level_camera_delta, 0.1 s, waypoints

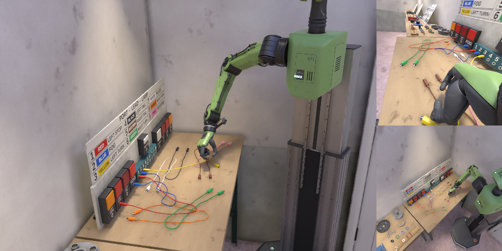R 79 820 1515, 27 91 -31, -77 1 -64, 13, tips 17 27 106, 17 67 108, 7 43 74, -10 40 66. Base. Camera 877, -2 39 92, 100 4 0

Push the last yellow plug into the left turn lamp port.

R510507520501503499501t500500500i500500500m500500499r500500499 B500500500
